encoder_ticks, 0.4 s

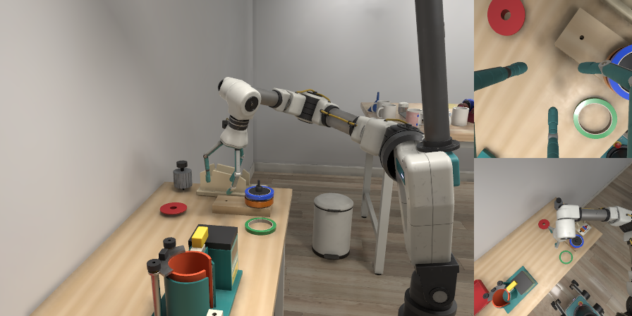R joints 111 49 -82 102 -97 100 44, 600 -207 134, 27 -12 -95, -96 -14 -25, 80, tips 0 -47 200, 40 23 200, -40 23 200. Torso joints 217. Base. Camera 285 955 596, 22 -93 -30, -98 -22 -2
3310,2603,1116,3208,946,3191,2546,80,0,-47,200,40,23,200,-40,23,200,217,0,0,2048

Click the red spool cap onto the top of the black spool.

3310,2520,1063,3251,715,3204,2840,118,0,-66,200,57,32,200,-56,33,200,217,0,0,2048
